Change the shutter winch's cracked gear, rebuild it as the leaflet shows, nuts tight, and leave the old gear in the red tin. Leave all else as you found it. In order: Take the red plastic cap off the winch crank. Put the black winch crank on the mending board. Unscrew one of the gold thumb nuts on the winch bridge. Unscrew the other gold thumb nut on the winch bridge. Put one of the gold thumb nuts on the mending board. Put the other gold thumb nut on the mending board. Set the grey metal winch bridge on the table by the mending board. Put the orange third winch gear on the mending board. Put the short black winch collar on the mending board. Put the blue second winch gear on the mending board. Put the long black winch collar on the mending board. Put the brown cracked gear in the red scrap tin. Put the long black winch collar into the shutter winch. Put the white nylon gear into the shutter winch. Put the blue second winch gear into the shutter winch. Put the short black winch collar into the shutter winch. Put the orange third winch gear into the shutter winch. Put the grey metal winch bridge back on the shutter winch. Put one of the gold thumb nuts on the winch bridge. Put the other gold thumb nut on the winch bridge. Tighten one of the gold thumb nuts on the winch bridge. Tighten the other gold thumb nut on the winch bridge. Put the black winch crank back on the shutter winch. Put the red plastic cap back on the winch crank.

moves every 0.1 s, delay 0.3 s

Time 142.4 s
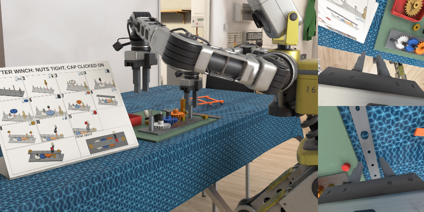C511 R534586685500600500560500580050e600529713 L486551571500600500559500581031e514516508

R500511500
hold
R500502500
hold
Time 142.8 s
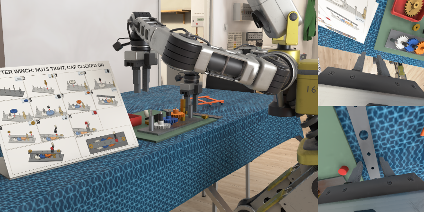C511 R534592685500600499560501580050e600532714 L486551571500600500559500581031e514516508

R500500500500500500460
R500500500500500500460
R500500500500500500465
hold
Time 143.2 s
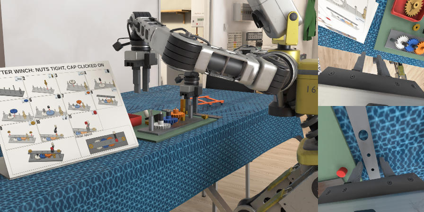C511 R534593685500600499560501580047e600532714 L486551571500600500559500581031e514516508

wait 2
R500493500
R500485500
R499474500
R499465498500501500500
R496456491500509500500
